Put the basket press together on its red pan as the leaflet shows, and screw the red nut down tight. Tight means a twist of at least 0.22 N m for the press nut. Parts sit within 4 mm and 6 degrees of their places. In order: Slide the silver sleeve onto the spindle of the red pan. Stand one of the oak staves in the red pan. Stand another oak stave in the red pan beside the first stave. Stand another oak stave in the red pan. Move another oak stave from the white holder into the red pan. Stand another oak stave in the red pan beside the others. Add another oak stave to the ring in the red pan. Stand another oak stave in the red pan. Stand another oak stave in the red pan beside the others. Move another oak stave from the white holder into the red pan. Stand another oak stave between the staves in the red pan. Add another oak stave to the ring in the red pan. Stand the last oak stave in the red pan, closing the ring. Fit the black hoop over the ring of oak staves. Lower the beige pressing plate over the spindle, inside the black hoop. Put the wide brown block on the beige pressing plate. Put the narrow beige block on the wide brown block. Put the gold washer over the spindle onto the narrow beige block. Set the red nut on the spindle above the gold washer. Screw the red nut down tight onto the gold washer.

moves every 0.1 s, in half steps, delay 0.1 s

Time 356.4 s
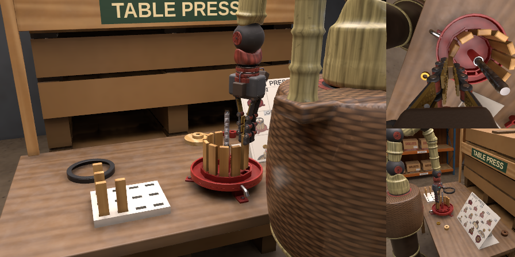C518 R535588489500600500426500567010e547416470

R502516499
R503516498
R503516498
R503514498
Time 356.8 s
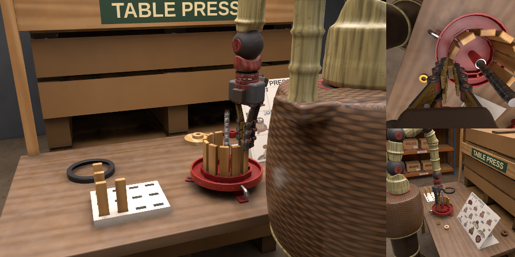C518 R535592489500600500426500567010e546420472

R502508499
R502502499
hold
R503498498
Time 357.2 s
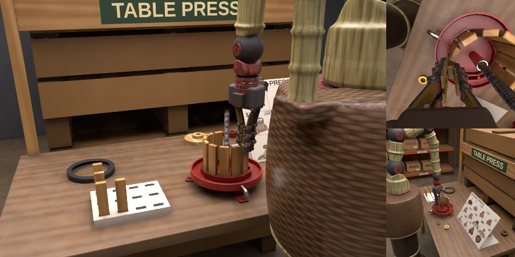C518 R535593489500600500426500567010e545421473

hold
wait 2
R502496499498502501520
hold
R502496499500500500500
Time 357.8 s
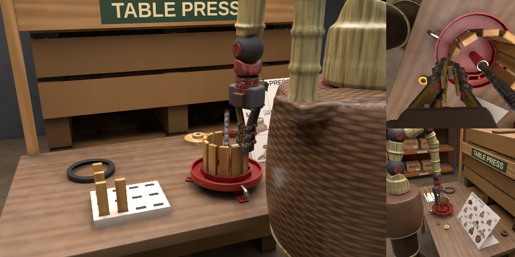C518 R535593489500600499426500568010e546421473

hold
hold
hold
hold
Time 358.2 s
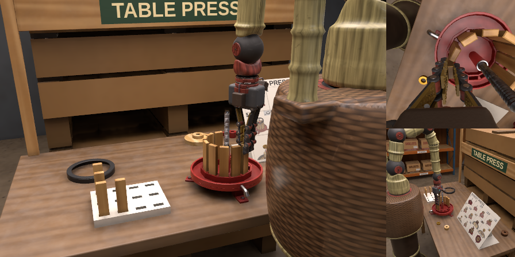C518 R535593489500600499426501567010e545421473

hold
hold
hold
hold
